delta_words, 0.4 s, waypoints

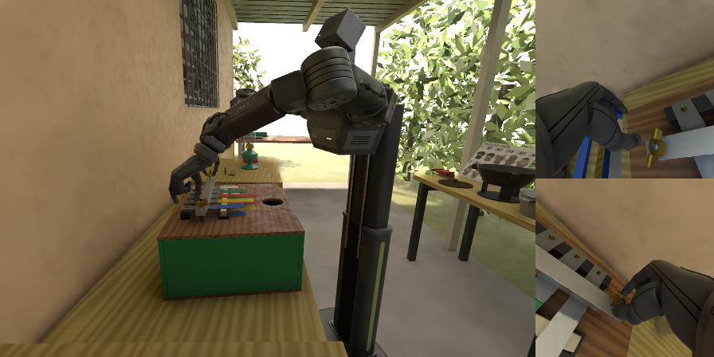R -218 232 963, 0 100 0, -100 0 -6, 7, tips 13 25 104, 13 52 105, 6 37 55, -8 36 48, -19 35 44. L -210 224 641, 0 100 0, 90 0 45, 23, tips 13 -15 104, 13 -64 105, 5 -36 63, -8 -33 55, -18 -33 50. Base. Camera 1318, 0 25 97, 100 -2 0

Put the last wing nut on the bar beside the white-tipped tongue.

R down 10 tipaway 0 close 7t501507498i501493498m500500500l500500500 L right 1 down 9 close 1t500500500i500500500m500501499r500500500l500500500
